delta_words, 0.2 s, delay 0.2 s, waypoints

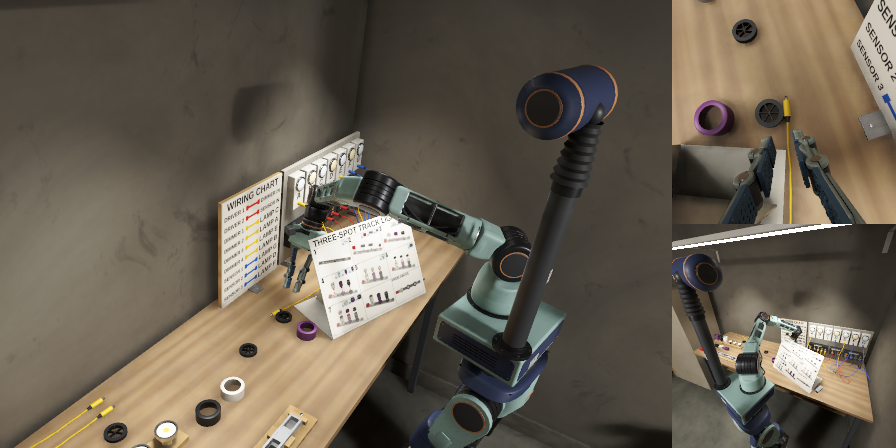R -35 949 1337, -22 91 -35, -85 0 53, 25. Base. Camera 1036, 5 48 88, 99 -10 0

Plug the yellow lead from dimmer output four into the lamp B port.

R left 7 down 50 near 10 tipaway 0 B500500500
